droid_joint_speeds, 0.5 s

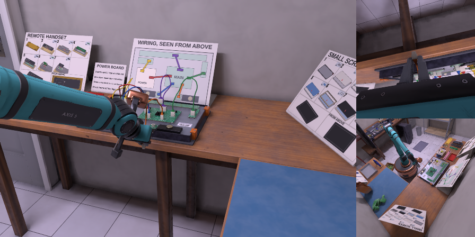R joints 5 -12 132 26 20 -34, 632 -13 830, 66 10 -74, -14 99 0, 11. Base. Camera -105 -508 1347, 81 40 -44, 44 -90 -1

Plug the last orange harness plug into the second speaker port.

[-0.03, 0.00, -0.16, -0.32, 0.22, 0.33, 1.00, 0.000, 0.000, 0.000]
